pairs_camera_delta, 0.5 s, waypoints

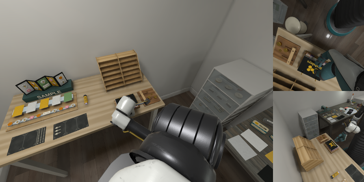R -46 87 739, -16 -36 92, 15 91 38, 12, tips 15 33 124, 23 61 126, 6 60 125, -10 41 59, -22 40 54. Base. Head -55 48. Camera 710, 0 -67 -74

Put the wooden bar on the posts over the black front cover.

position x=-14 y=-46 z=-3 rotation rx=-4.7 ry=+2.0 rz=+6.1 grip=+1 thumb thumb_x=+0 thumb_y=+0 thumb_z=+0 index index_x=+0 index_y=+0 index_z=+0 middle middle_x=+0 middle_y=+1 middle_z=+0 ring ring_x=+0 ring_y=-1 ring_z=+6 little little_x=+0 little_y=-1 little_z=+6 | base forward=+0 left=+0 turn_left=+0.0
